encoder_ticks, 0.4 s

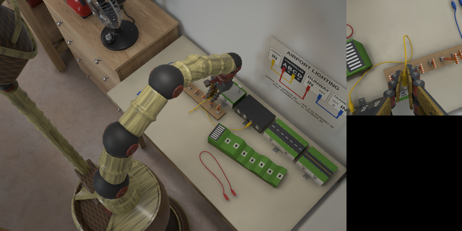R joints -7 27 30 74 13 59 9, 625 121 142, -20 17 -97, 19 97 13, 10. Torso joints 247. Base. Camera 59 -480 1571, 23 40 -89, 78 -62 -8
1974,2360,2393,2895,2193,2715,2153,10,247,0,0,2048

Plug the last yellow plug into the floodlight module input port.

1986,2476,2340,2770,2163,2807,2038,0,247,0,0,2048
